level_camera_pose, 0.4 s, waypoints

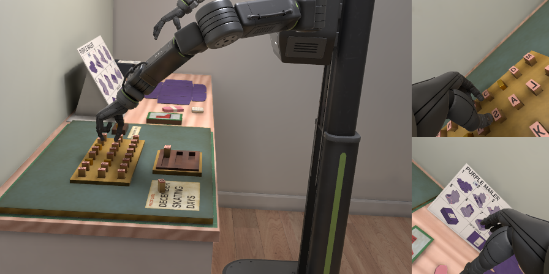R -126 244 2006, 0 100 0, -100 0 0, 81, tips 13 -10 103, 18 89 104, 3 90 105, -11 90 102, -24 88 86. L -247 461 1412, 1 100 0, 100 -1 0, 15, tips 12 -20 104, 13 -59 105, 6 -36 62, -8 -34 55, -18 -33 50. Base. Camera 1343, 2 30 95, 100 -6 0
R469561751500600500400500500081t500500500i500500500m500500500r500500500l500500500 L438615603501600500600499500015t500500500i500500500m500500500r500500500l500500500 B500500500

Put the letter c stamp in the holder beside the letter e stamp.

L429617602500600500600500500015i500501500r500500499
